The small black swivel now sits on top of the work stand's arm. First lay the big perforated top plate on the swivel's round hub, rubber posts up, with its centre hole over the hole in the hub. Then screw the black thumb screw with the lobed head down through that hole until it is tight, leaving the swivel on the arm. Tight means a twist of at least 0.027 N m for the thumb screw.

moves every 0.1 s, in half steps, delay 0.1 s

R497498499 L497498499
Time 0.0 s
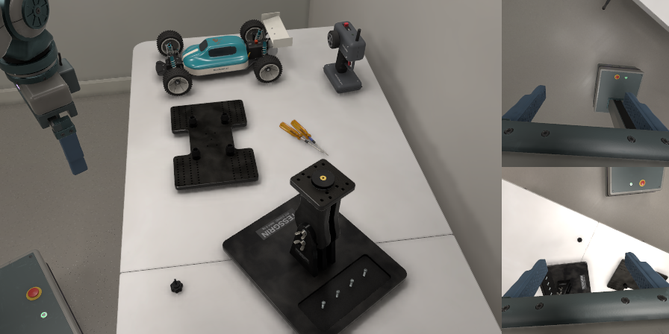C547 R432629376500600500442500581110e397571292 L328633552500600500558500419110e258524532

hold
R499500503502500499500
R501502509506502499500
R502506520511504498500
R505508529518506499500
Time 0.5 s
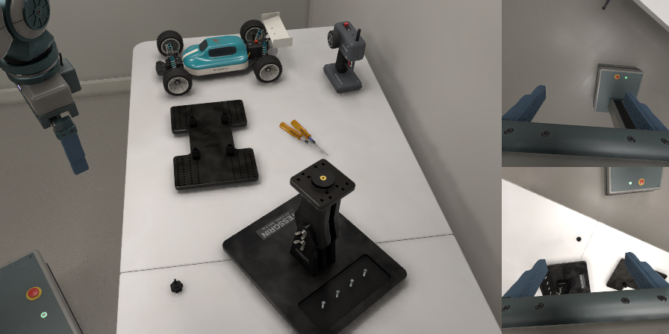C547 R432629377500600502442499581110e397571292 L328633552500600500558500419110e258524532

R507512540522506499500
R510514550530508499500
R511514558534510499500
R513512569541512499500
R513510578547514501500
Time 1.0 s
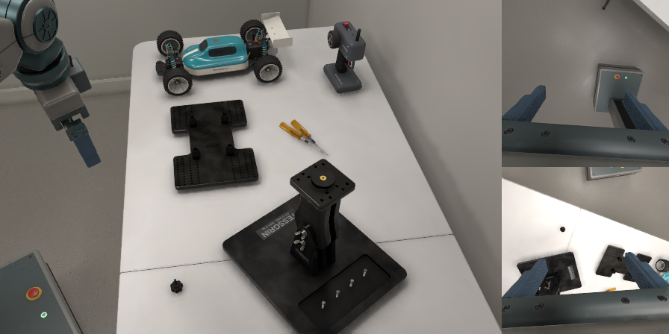C547 R435632386501598519446484583110e400577291 L328633552500600500558500419110e258524532

R515506586552516502500
R518500594556518504500e516574500
R519492600561520506500e517574502
R521482603565522508500e512578505
R520472606572524511500
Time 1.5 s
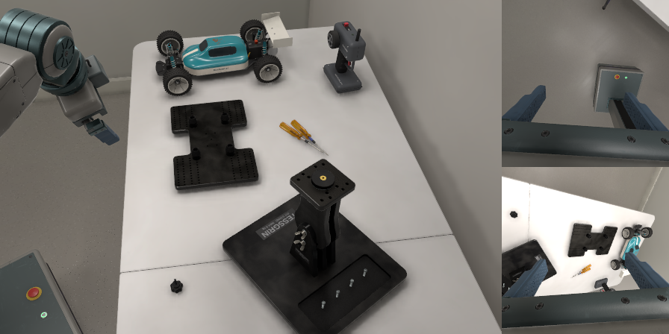C547 R439633404503584554457453577110e403593290 L328633552500600500558500419110e258524532

R524460604575526514500e512614509
R525450599582528517500e512620516
R530436591585530522500e508624521 Le501504497
R533426580590530526500
R537412567593530529500
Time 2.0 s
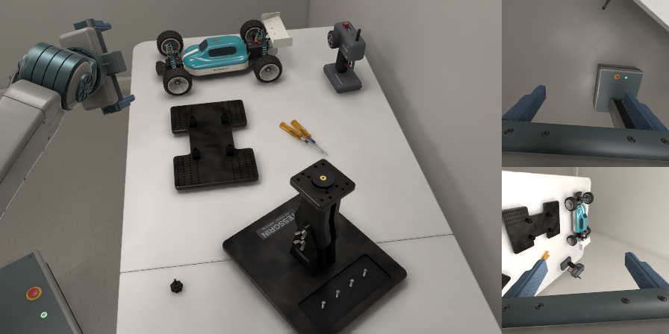C547 R444624424509546588477415547110e406614293 L328633552500600500558500419110e258524532

R538410549597530531500
R543406530601528534500
R546404508605528536500
R552408481608528539500
R557416455612528541500
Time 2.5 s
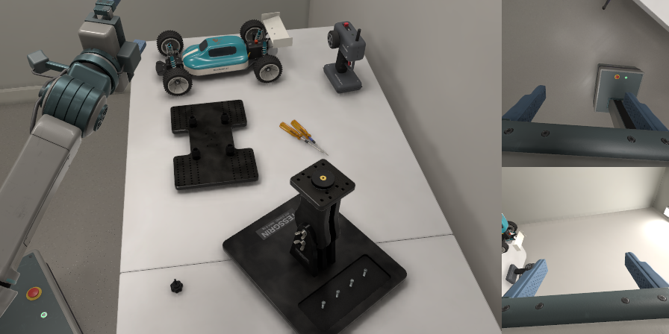C547 R453606432525484596503402483110e405642301 L328633552500600500558500419110e258524532

R565426429616526544500
R577438402620524543500
R586454378625522543500
R588474358630518540500
R583500345634514535500
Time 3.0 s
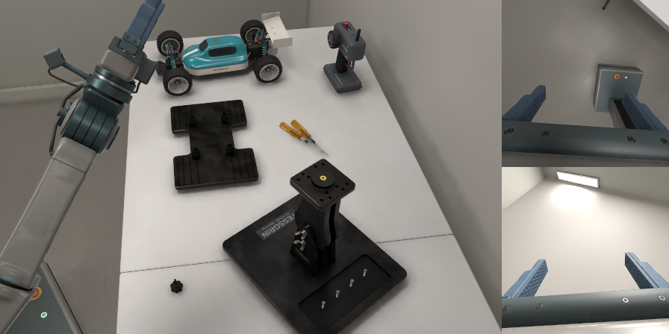C547 R468593416552433552519449416110e399667315 L328633552500600500558500419110e258524532

R579534338637512529500
R575580343644510525500
R575634359648510523500
R568686391648512523500
R555724431642516521500
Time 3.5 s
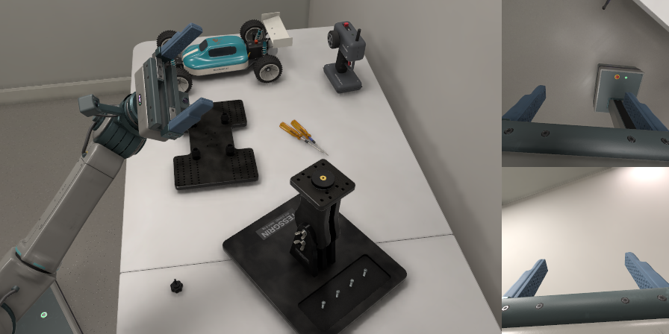C547 R485606385569431476514545412110e394685337 L328633552500600500558500419110e258524532

R529746471637520520500
R502756511628526518500
R472756547620534515500
R447754587607540525500
R437750627591538553500
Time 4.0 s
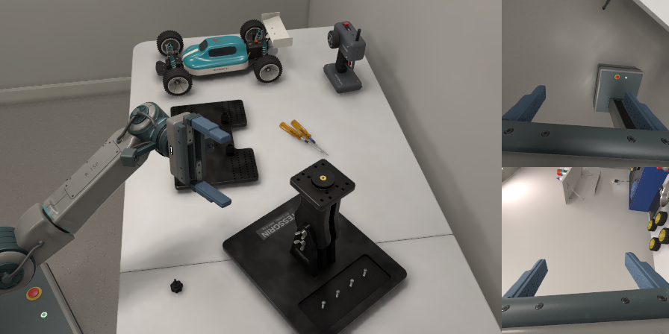C547 R488655383565488425496598481110e386696371 L328633552500600500558500419110e258524532

R449724655566516589500
R468684660541486613500
R487638649524458616500
R493604634515442609500
R494582624514432599500
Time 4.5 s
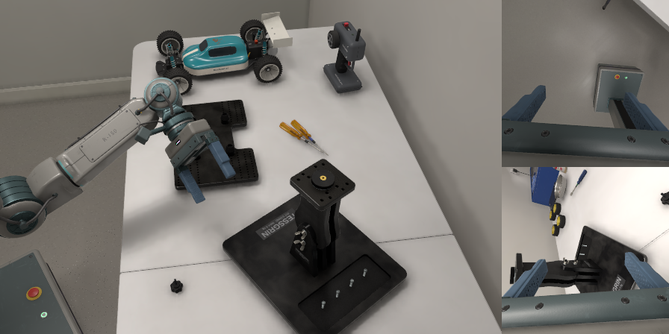C547 R481696413548552430437576514110e383693399 L328633553500600500558500419110e258524532

R487566621513428590500
R480554621515426581500
R476544621515426573500
R472534614518426566500
R467526610518428559500
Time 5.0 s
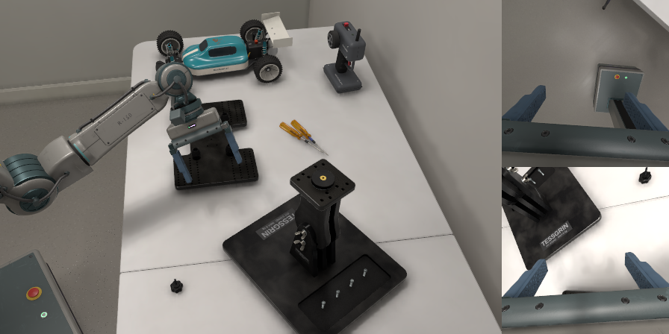C547 R478709438535583457406527477110e388687408 L328633553500600500558500419110e258524532

R465516602519430552500
R463510596520432546500
R464504588519436540500
R464500581518442536500
R466496573518448531500
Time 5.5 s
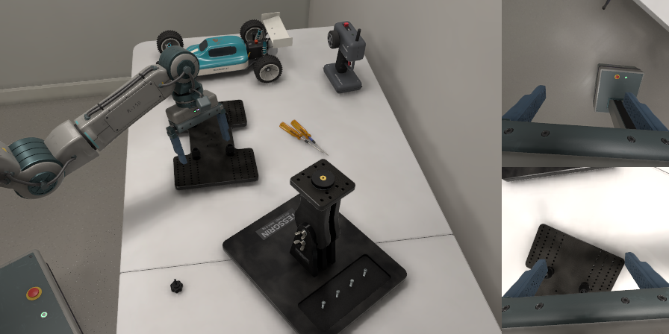C547 R471712458518597481423502437110e391682415 L328633553500600500558500419110e258524532

R468494565518454527500
R471492554518458522500
R474490547515464517500
R477492536513470514500
R482492529511476510500
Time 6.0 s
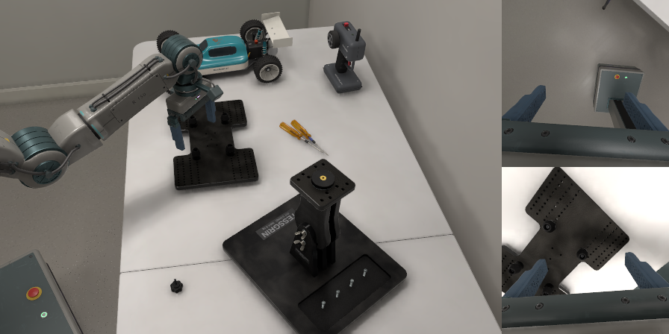C547 R465711471505600495446499416110e393678419 L328633553500600500558500419110e258524532

R486494520508482509500
R493494511
R496496505
hold
hold
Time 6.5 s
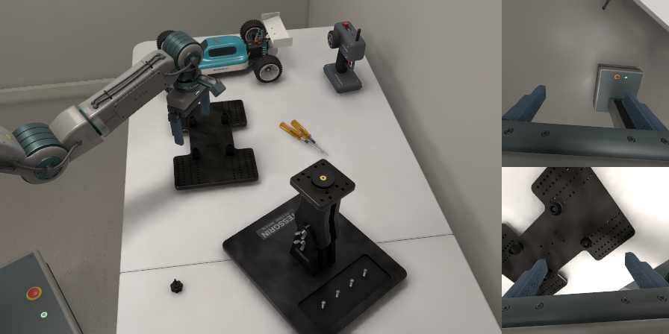C547 R463711474500600499454499411110e393677420 L328633553500600500558500419110e258524532

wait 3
R500496496
hold
R499496494
R498496497
hold
hold
R499508498502500499460
R501522497502500499460
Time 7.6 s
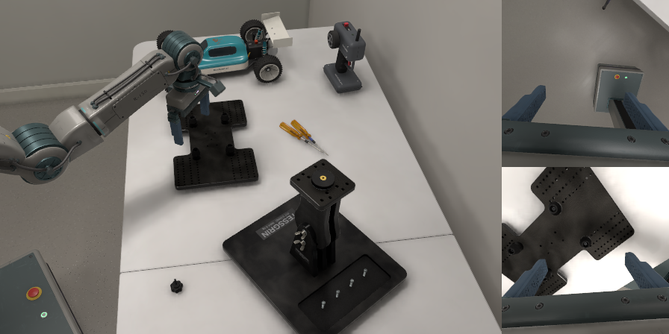C547 R462710474500600499454499411110e393677420 L328633553500600500558500419110e258524532

R500548496500500500460
R500570496
R500594496500500500460
R498604497502500499472
R498594497
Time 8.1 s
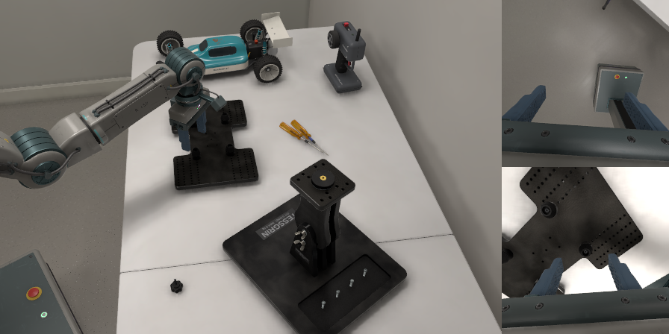C547 R463723474500600499454499411053e392679419 L328633553500600500558500419110e258524532

R498570497
R501542497
R501522497
R499510498
R499502498
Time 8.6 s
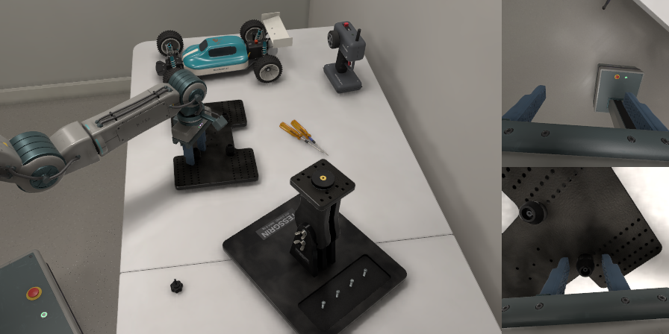C547 R463735474500600500454500411046e391680417 L328633553500600500558500419110e258524532

hold
R499498498500500500460
R499498498500500500460
R499498498500500500460
R499496498500500500460
R499496498500500500477
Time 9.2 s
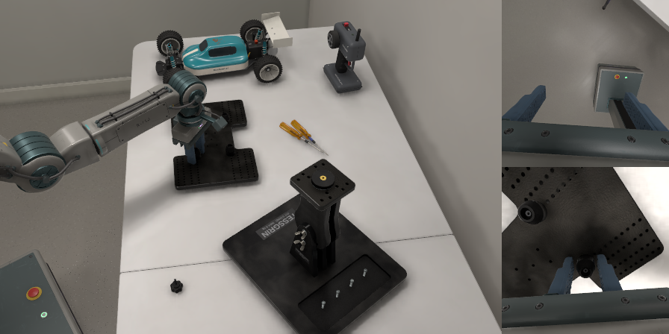C547 R462735474500600500454500411023e391680417 L328633553500600500558500419110e258524532

hold
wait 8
R501486497
R501476497
R509456495500498500500
R517436493502496499500
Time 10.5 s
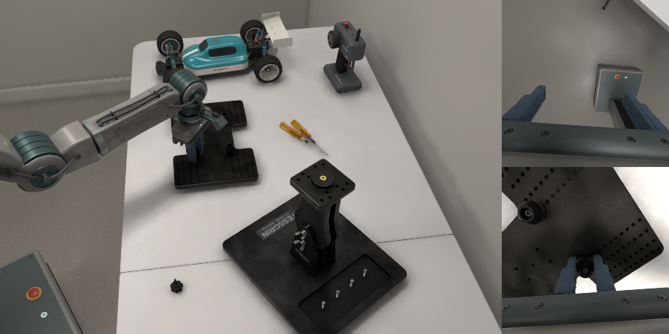C547 R462734474499600499454498411022e391680418 L328633553500600500558500419110e258524532

R530410485502494496500
R544390476502492496500
R558380468501490495500
R569376467501488495500
R576380463500488496500
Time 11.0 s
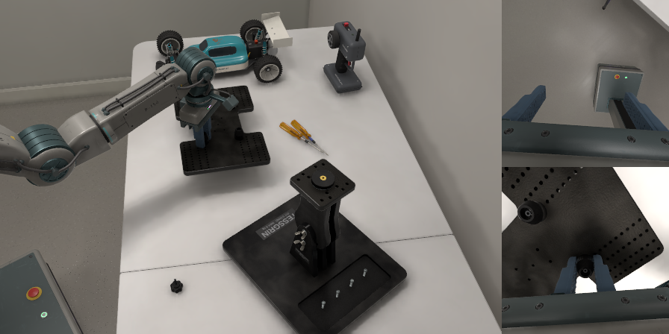C547 R470717470500600497459497409022e397676418 L328633553500600500558500419110e257524532

R580380463500488496500
R583380460500488496500
R583380460501490495500
R583382460501490495500
R583382463504492495500
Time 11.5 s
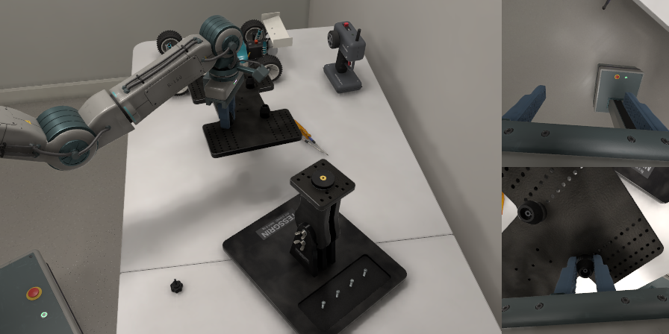C547 R487694463502600495467496406022e411664417 L328633553500600500558500419110e257524532

R583384460504492495500
R584384458504494495500
R585388451504496495500
R582392443504496495500
R579400429504496495500
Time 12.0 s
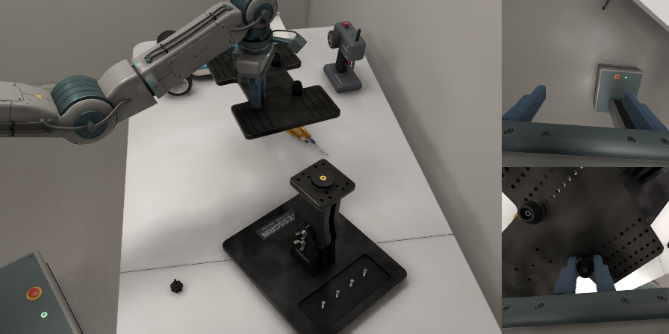C547 R504673455504600495472496404022e424645415 L328633553500600500558500419110e257524532

R575408414505496497500
R566422399504496500500
R558434385504496500500
R547450375504494500500
R538462367506494499500
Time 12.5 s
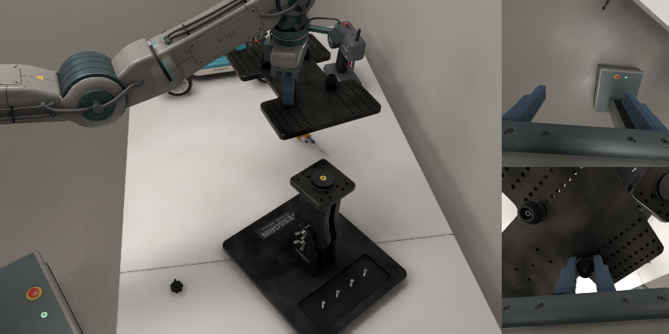C547 R519658436504600495475496403022e434627407 L328633553500600500558500419110e257524532

R530474365507494500500
R525484360507494500500
R520492361505494501500
R515498359505494501500
R512506361506494503500
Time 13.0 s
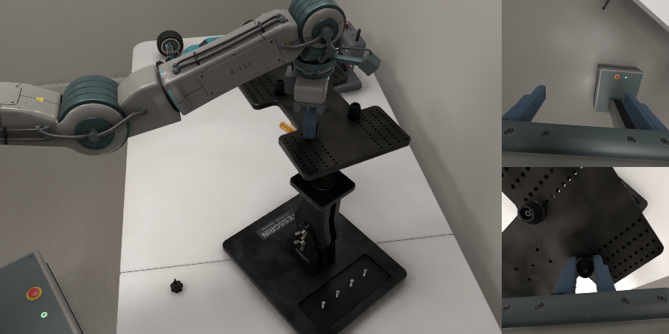C547 R526656409503600498480498402022e439627390 L328633552500600500558500419110e257524532

R510514362
R508520375505496501500
R505524393505496501500
R500524424
R498520453
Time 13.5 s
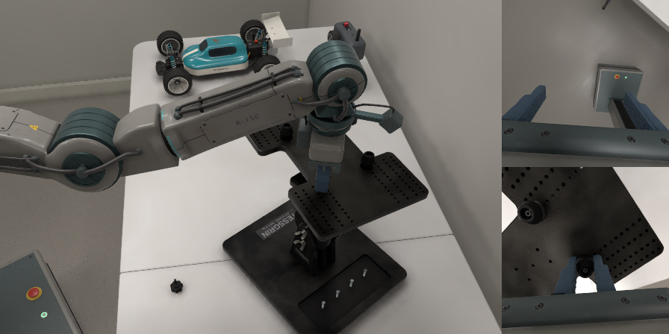C547 R528661383500600500483500401022e441628374 L328633552500600500558500419110e257524532

R496512477
R495506491
R495500499
R494496501
R494496501
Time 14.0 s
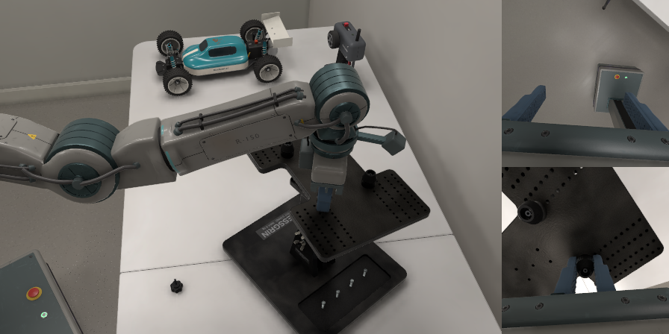C547 R529665379500600500483500401022e440630370 L328633552500600500558500419110e257524532

R496494500504498500500
hold
hold
hold
hold
hold
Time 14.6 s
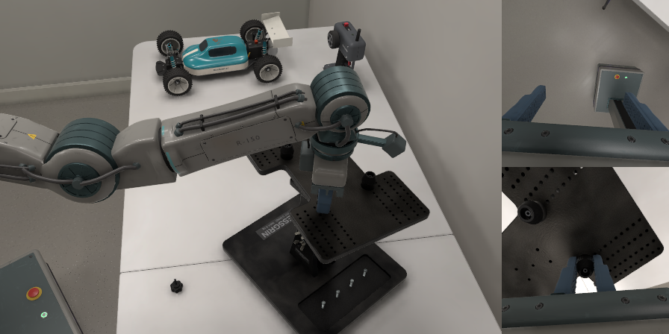C547 R529666378500600500484500401022e440630370 L328633552500600500558500419110e257524532

hold
R490488503
R489488504
hold
R492488502
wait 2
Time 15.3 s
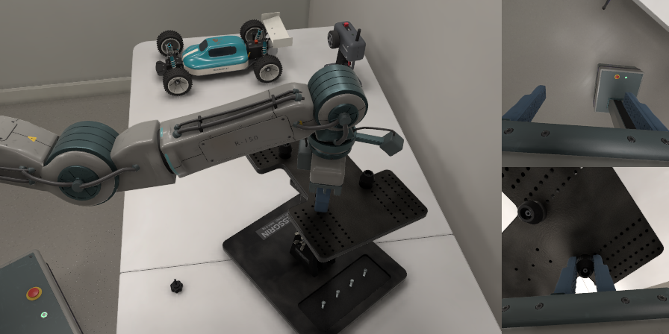C547 R528665379500600500484500401022e440631370 L328633552500600500558500419110e257524532

R496490500
R496492500
R496496500505500497500
R496500500
R496502500
R494502501
R494498501
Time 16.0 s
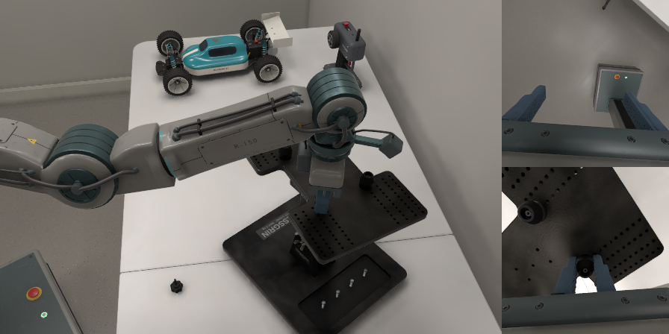C547 R528667379500600500484500401022e440632369 L328633552500600500558500419110e257524532

hold
hold
hold
R496494500500500500524
hold
hold
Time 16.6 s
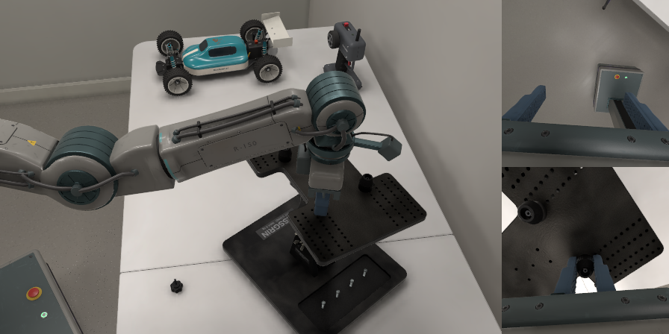C547 R528668379500600500484500401022e439633369 L328633552500600500558500419110e257524532

hold
R496496500502500499500
hold
hold
hold
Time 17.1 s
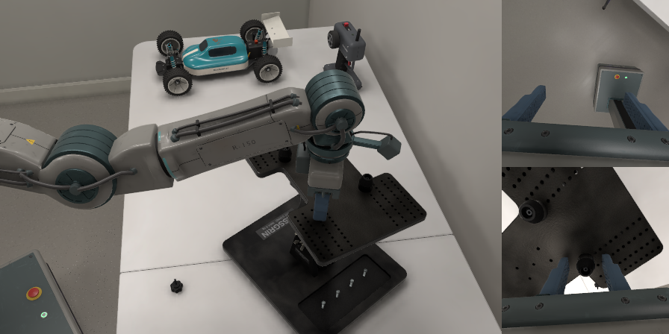C547 R528667379501600500484501401046e439633369 L328633552500600500558500419110e258524532

R496492500
R496482500
R496464500
R497440499501502497500
R499430494499506491500
R500436488496510481500
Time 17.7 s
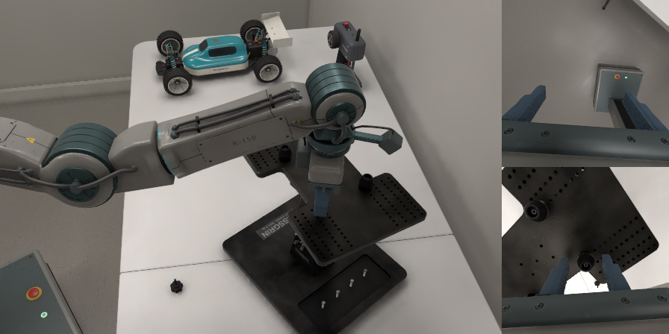C547 R528663379501600501484501401046e440631369 L328633552500600500558500419110e258524532

R500454484494514474500
R496476481491518468500
R492488479490520467500
R487494478490520464500
R480494474490518464500
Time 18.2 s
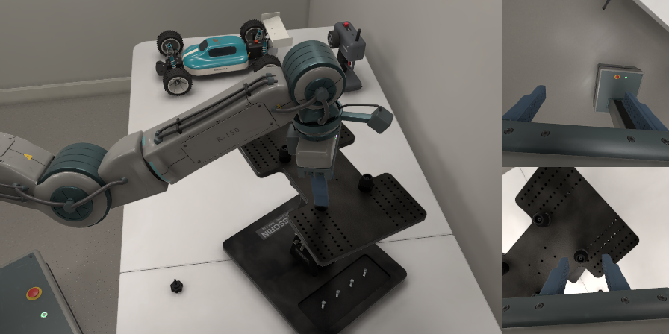C547 R528655376518598495474500403046e437639364 L328633552500600500558500419110e258524532

R471492475489518465500
R462488471487516466500
R453486472487516466500
R444486472487516466500
R433488477488516468500
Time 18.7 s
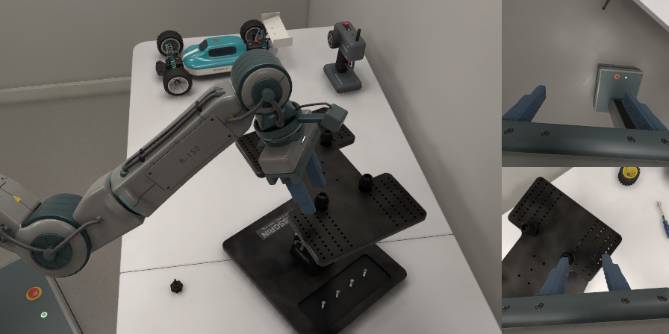C547 R523654371540590484463500407046e429652351 L328633552500600500558500419110e258524532

R422502481486520469500
R409522486486522471500
R400546496487526473500
R396566505487528478500
R399584513489528481500
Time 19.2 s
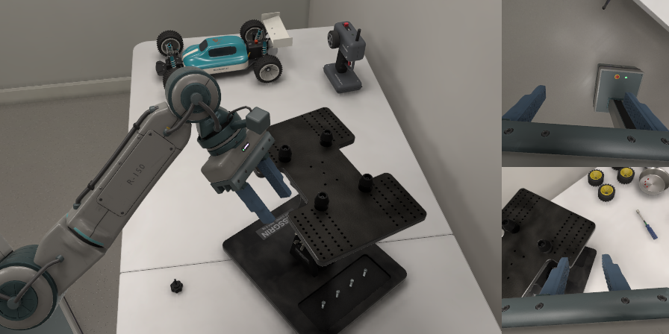C547 R507656367556577469450501413046e417663337 L328633552500600500558500419110e258524532

R404594519490528487500
R409602523491528489500
R413606525492528493500
R417608528492528493500
R419610529493528495500
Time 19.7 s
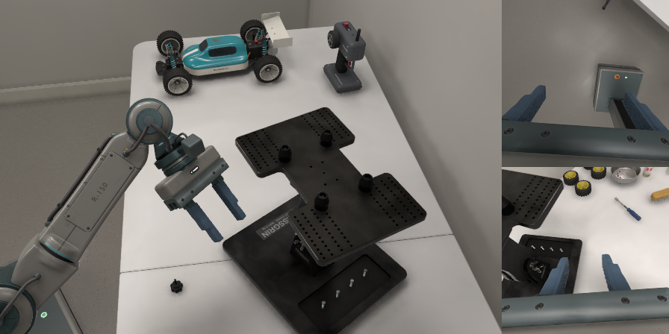C547 R489675371556568453435502424046e401681341 L328633552500600500558500419110e258523532

R422612529495528496500
R426614532495526496500
R427614533496526498500
R430614534495524499500
R430614534495524499500
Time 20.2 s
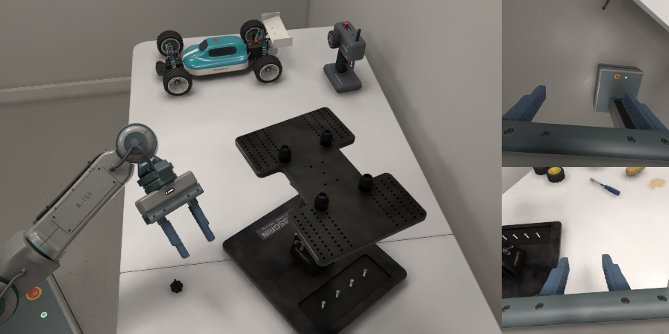C547 R473698377548565441422501438046e383696356 L328633552500600500558500419110e258524532

R431616533496524500500
R438610532497522499500
R444596528497520499500
R458576522499516498500
R470554515500512500500
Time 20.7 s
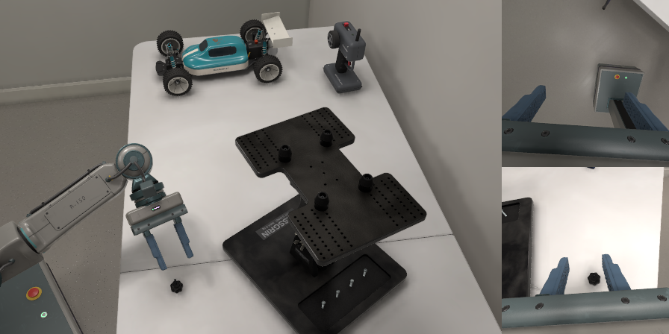C547 R460720384538562432413500452046e368703369 L328633553500600500558500419110e258524532

R482532508
R490516503
hold
hold
hold
